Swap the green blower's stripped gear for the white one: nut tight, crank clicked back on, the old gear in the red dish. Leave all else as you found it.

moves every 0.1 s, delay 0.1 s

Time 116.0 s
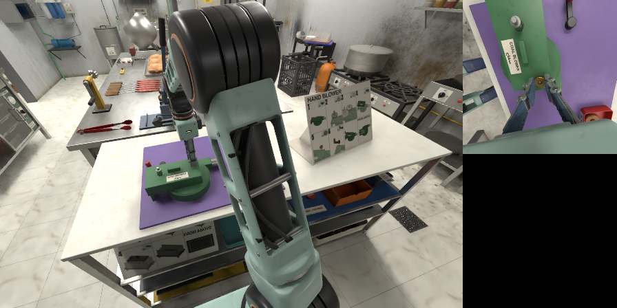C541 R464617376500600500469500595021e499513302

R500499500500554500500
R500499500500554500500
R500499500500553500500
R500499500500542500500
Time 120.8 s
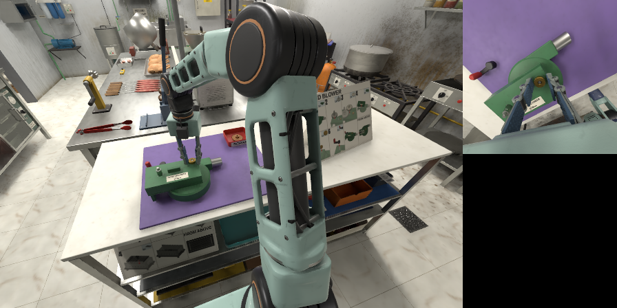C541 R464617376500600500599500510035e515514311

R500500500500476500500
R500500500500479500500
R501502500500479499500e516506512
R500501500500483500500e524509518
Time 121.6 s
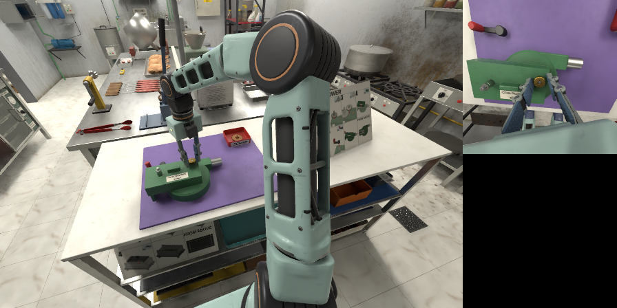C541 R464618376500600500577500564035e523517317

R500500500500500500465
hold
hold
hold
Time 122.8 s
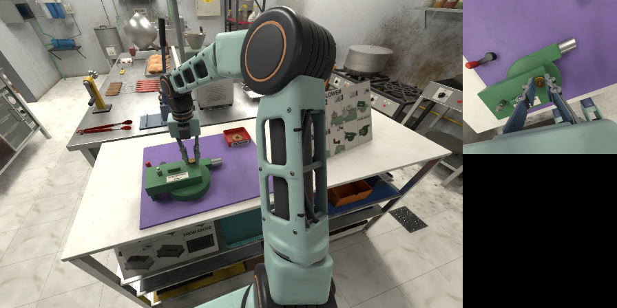C541 R464618376500600500600500507023e519516314

R500500500500554500500
R500500500500554500500
R500499500500554501500
R500499500500554501500
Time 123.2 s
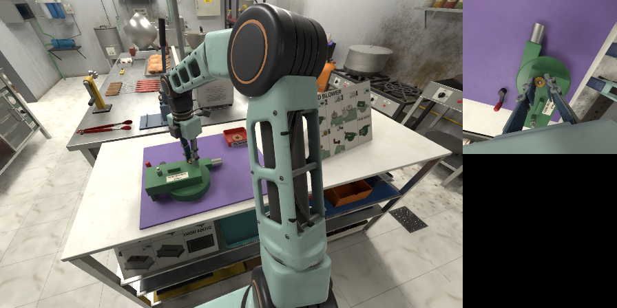C541 R464618376500600500572500431023e514514311

R500499500501555500500
R500499500501555500500
R500499500500554500500
R500499500500554501500
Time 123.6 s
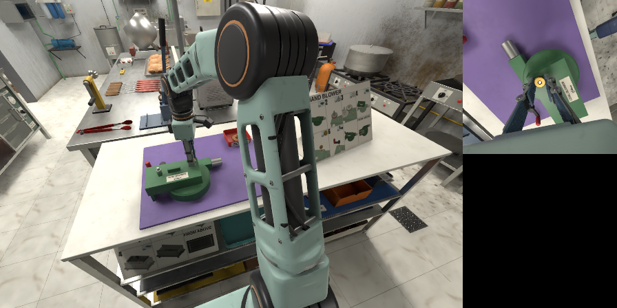C541 R464618376500600500498500400023e511514309

R500499500501555501500
R500499500500555500500
R500499500500555500500
R500499500500555500500
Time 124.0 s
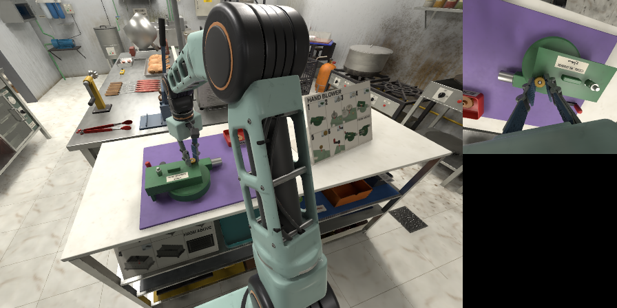C541 R464618376500600500425500434023e507513307

R500499500500555500500
R500499500500554500500
R500499500500554501500
R500499500500555501500
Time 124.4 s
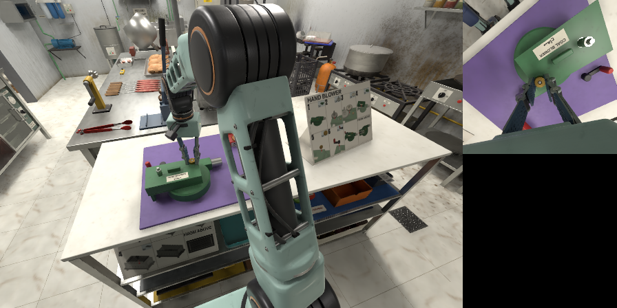C541 R464618376500600500401500510023e504513305

R500499500500555501500
R500499500500555501500
R500499500501554500500
R500499500501554500500
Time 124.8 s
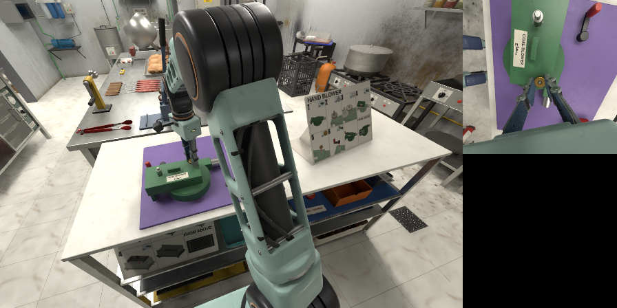C541 R464618376500600499441500581023e500513303

R500499500500555500500
R500499500500554501500
R500499500500554501500
R500499500500555500500
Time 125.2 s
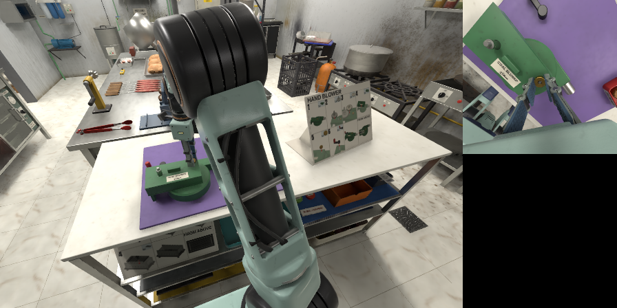C541 R464618376500600500519500598023e496514301

R500499500500548500500
R500499500500534500500
R500499500500524500500
R500499500500520500500
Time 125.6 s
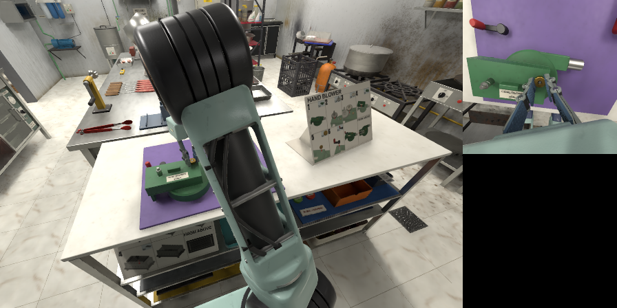C541 R464618376500600500577500563023e493514299

R500500500500520500500e491503496
R500500500500518500500e478507491
R499499500500511500500e479507491
hold
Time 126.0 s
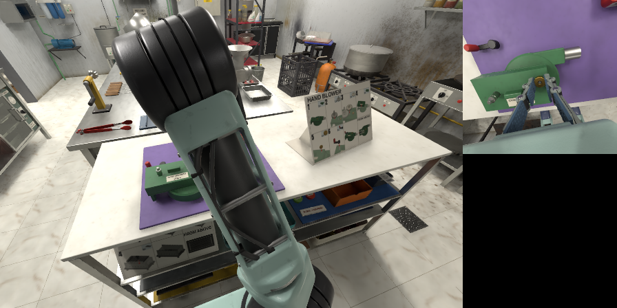C541 R464618376500600500593500537023e488516297

hold
R500499500500500500500
R500499500500500500512
hold
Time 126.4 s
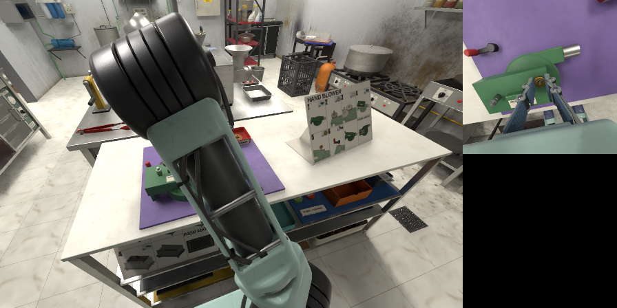C541 R464618376500600500594500534023e485517296

hold
hold
R500501500500496500500
R500501499500477500500
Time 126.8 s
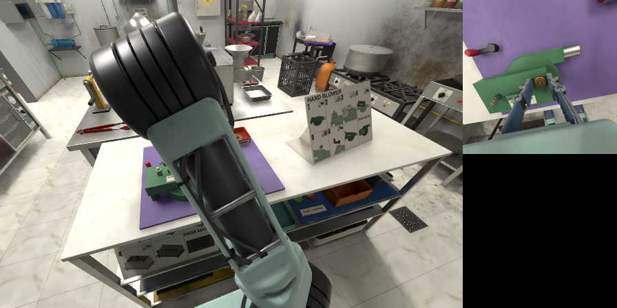C541 R464618376500600500594500535035e486516296

R500500500500457500500
R501499500500447500500
R500500500500445500500
R500500500500446500500
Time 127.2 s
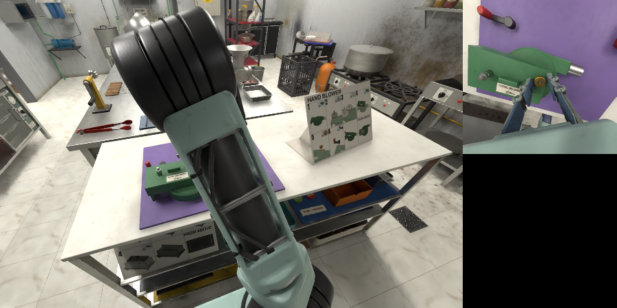C541 R464618376500600500554500584035e489515297

R500500500501446500500
R500500500501446500500
R500500500500446499500
R500500501500445499500
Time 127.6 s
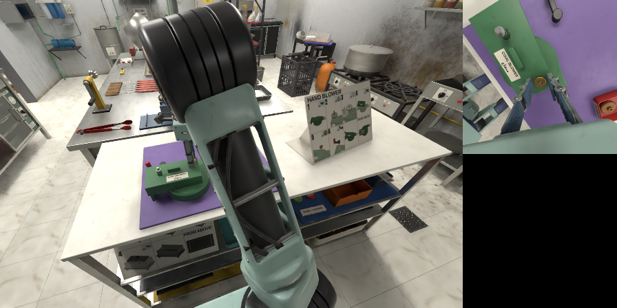C541 R464618376500600500475500597035e494514299

R500500500500445500500
R500500500500446500500
R500500500500446500500
R500500500500446500500
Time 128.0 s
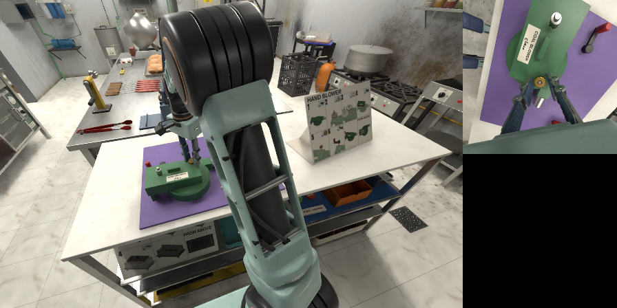C541 R464618376500600500411500546035e498513302

R501500500500446499500
R500500500500446499500
R499500500500446500500
R500500500500446500500
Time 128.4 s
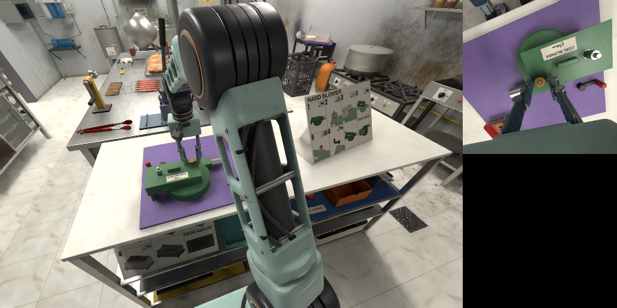C541 R464618376500600500406500466035e502513303

R500500500500446500500
R500500500500446499500
R500500500500445499500
R500500500500446500500
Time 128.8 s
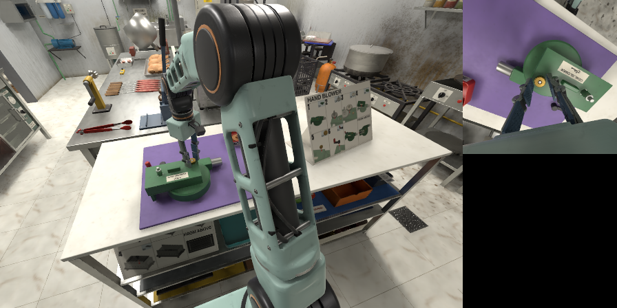C541 R464618376500600500461500408035e505513305

R501500500500445500500
R500500500500446499500
R500500500500446499500
R500500500500446500500
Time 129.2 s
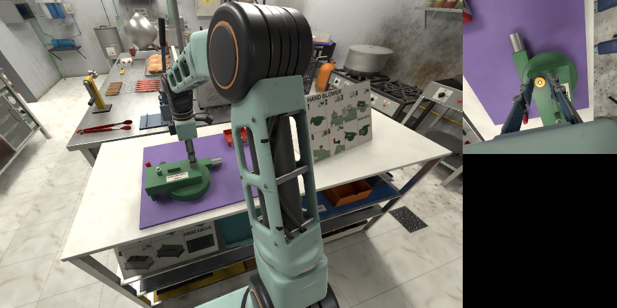C541 R464618376500600500542500409035e509513308

R500500500500446500500
R500500500500446500500
R500500500500446500500
R500500500500446499500
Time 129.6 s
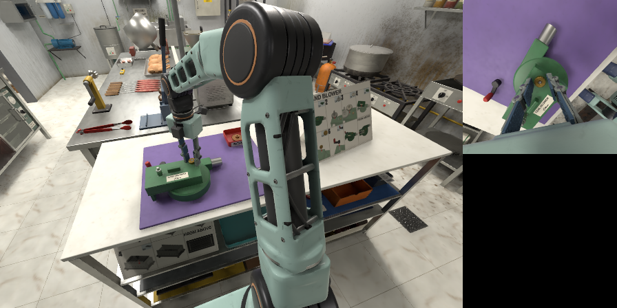C541 R464618376500600500595500469035e513514310

R500501500500447499500
R500501500500459500500
R500500500500473500500
R500499500500478500500
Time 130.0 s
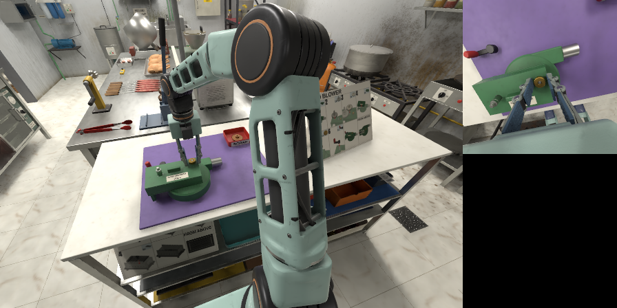C541 R464618376500600500593500537035e516515312

R500500499500479500500
R501501499499480500500e519507514
R500501500500487500500e521509516
hold
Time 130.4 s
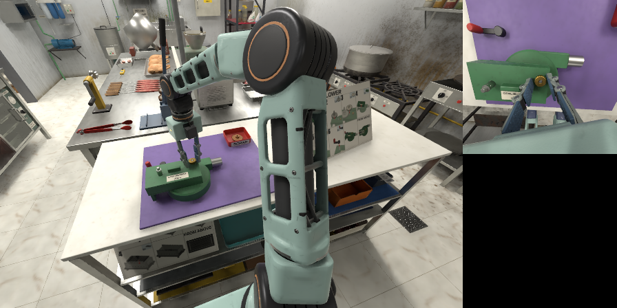C541 R464618376500600500577500563035e520516315

R499500499500499500500
hold
R500500501500500500465
hold
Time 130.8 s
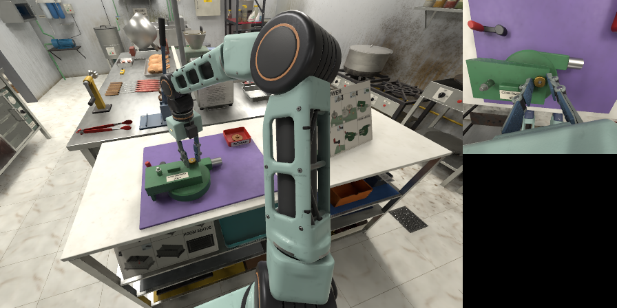C541 R464618376500600500576500565035e523517317

hold
hold
hold
hold
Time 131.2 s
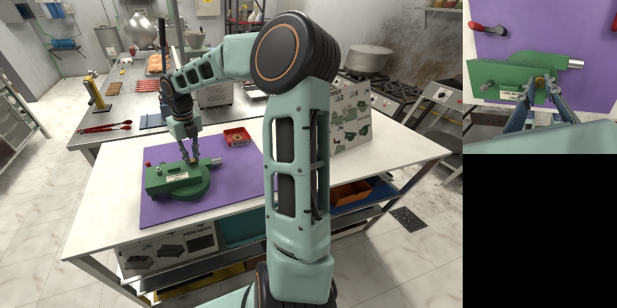C541 R464618376500600500576500565022e523517317

R501499500500503500500
R501499500500521500500
R500500500500541500500
R500499500500550500500
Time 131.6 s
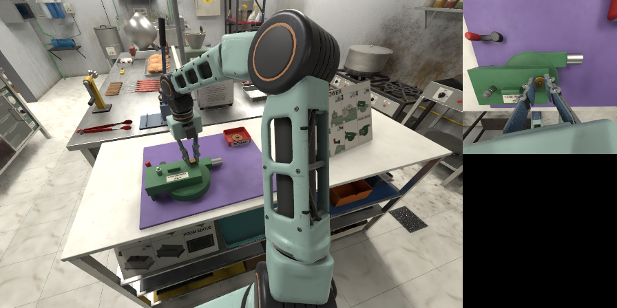C541 R464618376500600500589500546021e522517316

R500499500500552501500
R500499500500553501500
R500499500500553500500
R500499500500552500500
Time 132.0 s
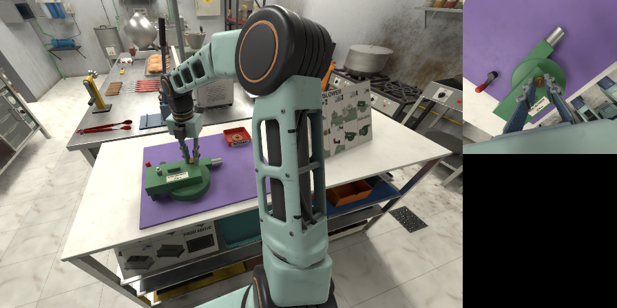C541 R464618376500600500595500469021e518515313

R500499500501552501500
R500499500501553501500
R500499500500552500500
R500499500500552500500
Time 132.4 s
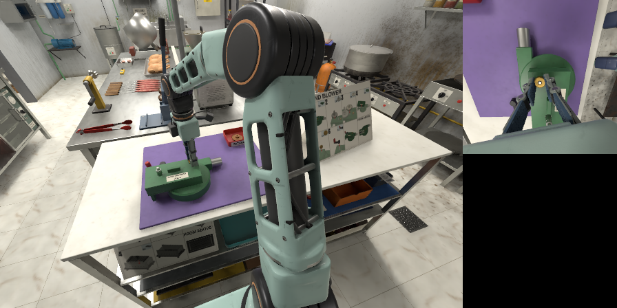C541 R464618376500600500545500411021e514514311

R500499500500553500500
R500499500500553501500
R500499500500553501500
R499499500500553500500
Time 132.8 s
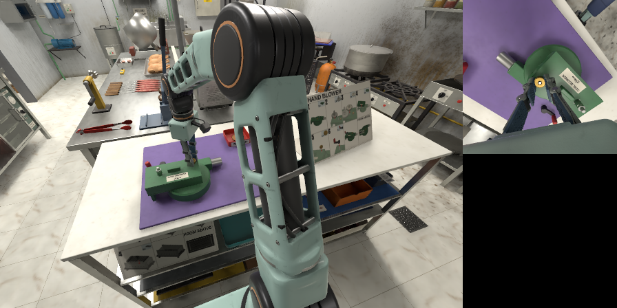C541 R464618376500600500466500406021e510514308

R499499500500552500500
R500499500500552500500
R500499500500553501500
R500499500500553501500
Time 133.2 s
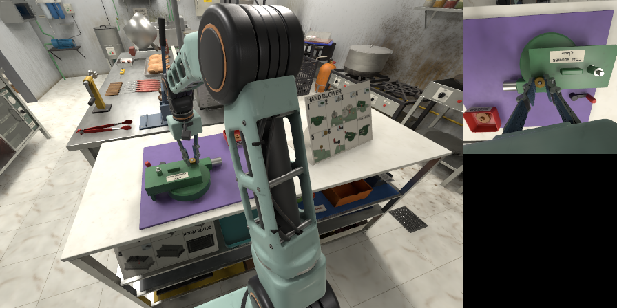C541 R464618376500600500409500458021e506513306

R500499500500552500500
R500499500501552500500
R500499500501553500500
R500499500501553500500
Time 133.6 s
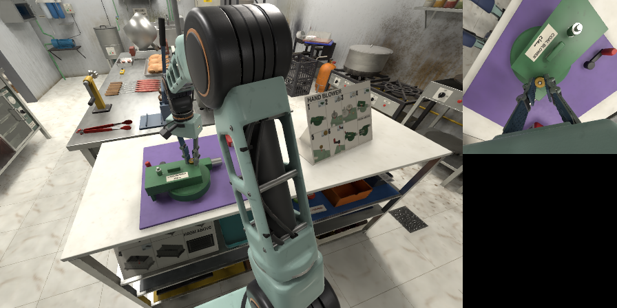C541 R464618376500600500406500535021e503513304

R500499500501554500500
R500499500500553501500
R500499500500553501500
R500499500501553500500
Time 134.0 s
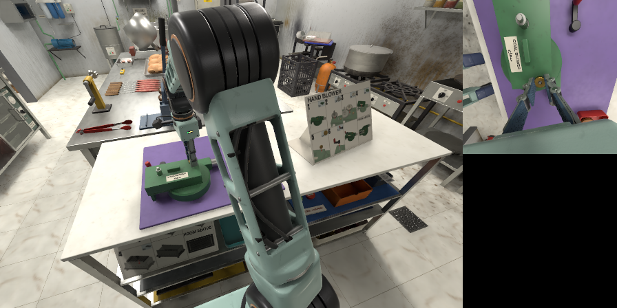C541 R464618376500600499461500592021e500513303

R500499500501553500500
R500500500500553500500
R500500500500551500500
R500500500500534500500
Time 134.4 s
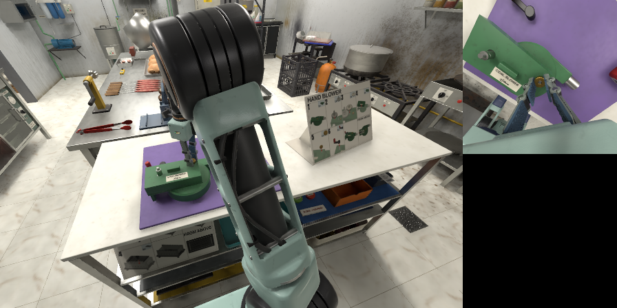C541 R464618376500600500537500593022e496514301

hold
hold
R500500499501501500500
hold
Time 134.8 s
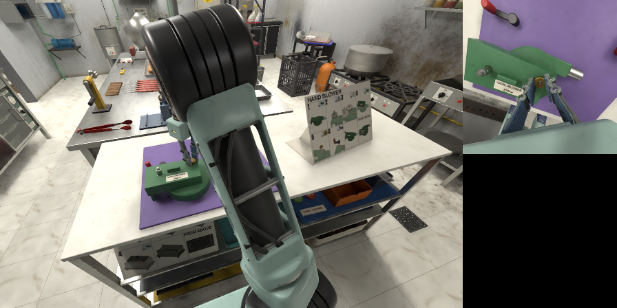C541 R464618376500600500555500583022e494514300

R500500499500501500500
hold
R500500500500502500500
R500500499500516500500
R500500499500532500500
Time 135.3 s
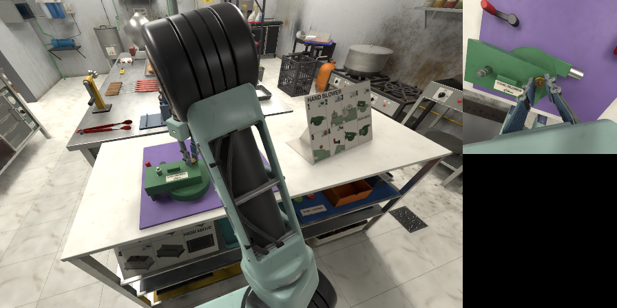C541 R464618376500600500556500583022e494514300

R500500499500534500500
R500500499500527500500
R500500499500524500500e490502495
R500501499499523500500e473508489
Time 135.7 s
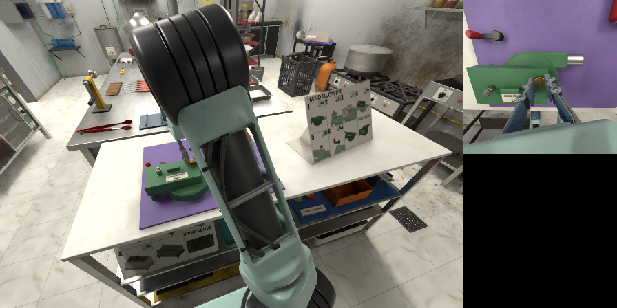C541 R464618376500600500585500553023e492515299

R500501500499523500500e455517484
R500502500500524500500e445526481
R500502499500524499500e441537482
R500501499500520499500e446542486
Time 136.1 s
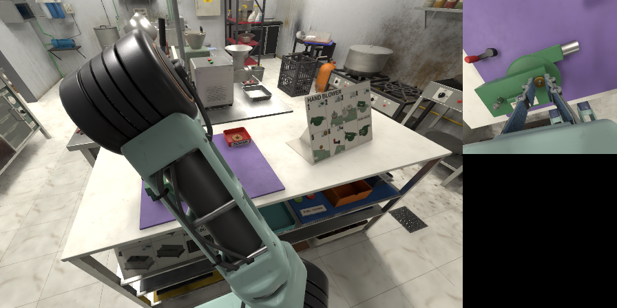C541 R464618376499600500598501521023e476521293

R499500498500510499500e468528492
R499500499500503500500
hold
hold
